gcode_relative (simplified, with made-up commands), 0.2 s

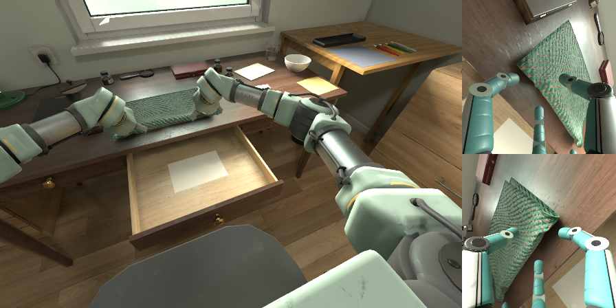R 756 -184 817, 68 1 -73, -73 -1 -68, 74, tips 0 -45 146, 38 22 146, -39 22 147. L 753 95 816, 68 1 -73, 73 1 68, 74, tips 0 45 147, 39 -23 147, -39 -22 147. Base. Head -23 46. Camera 101 -32 1251, 64 -27 -72, -39 -92 0

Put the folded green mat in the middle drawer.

T1 G91 G1 X10.0 Y-0.1 Z-10.0 A0.0 B0.0 C0.0 S73.4
T2 G91 G1 X9.4 Y-0.6 Z-10.1 A0.0 B0.0 C0.0 S74.0
